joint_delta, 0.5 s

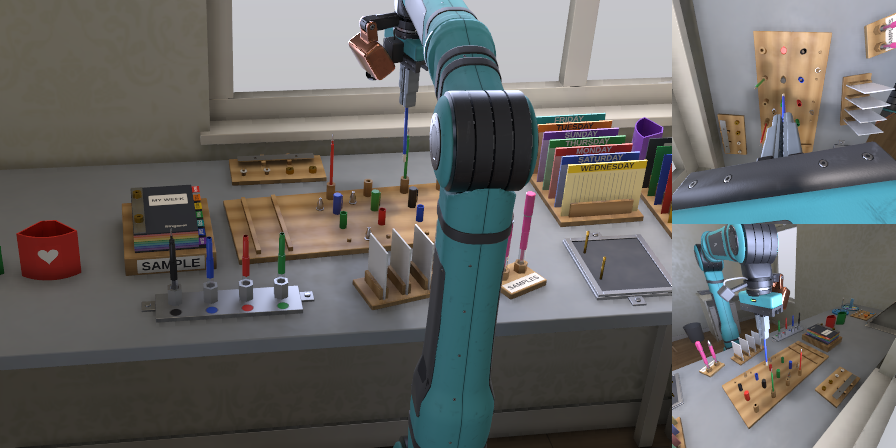R joints -15 -8 100 0 87 -112, 559 133 231, 0 0 -100, -80 -60 0, 2. Camera -1189 -23 1047, 84 13 -52, 17 -98 3

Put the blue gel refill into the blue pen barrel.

R361434523505544648498
